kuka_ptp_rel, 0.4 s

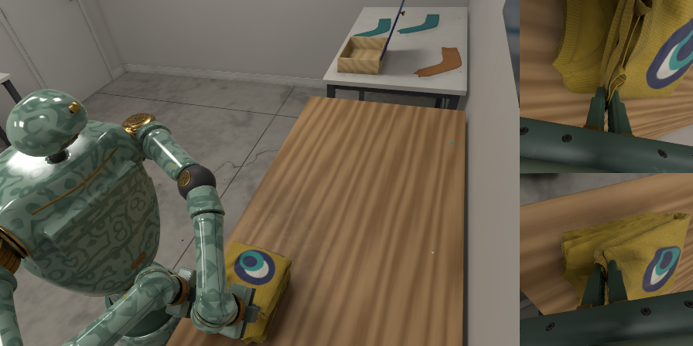R joints 91 31 -102 117 -124 59 -113, 411 3 106, 9 48 -87, -15 87 46, 7. L joints 101 -16 -124 46 -115 110 30, 549 20 109, 4 47 -88, -13 88 46, 6. Torso joints 310. Base. Camera 865 -278 947, -45 60 -66, 86 50 -13

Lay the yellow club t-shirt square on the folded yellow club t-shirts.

R: PTP_REL {A1 -1.32, A2 1.55, A3 -0.96, A4 -0.01, A5 -0.81, A6 -1.44, A7 -0.81}
R: GRIP(6.8)
L: PTP_REL {A1 -3.86, A2 -2.06, A3 2.39, A4 -4.90, A5 -4.79, A6 1.56, A7 -1.80}
L: GRIP(6.9)
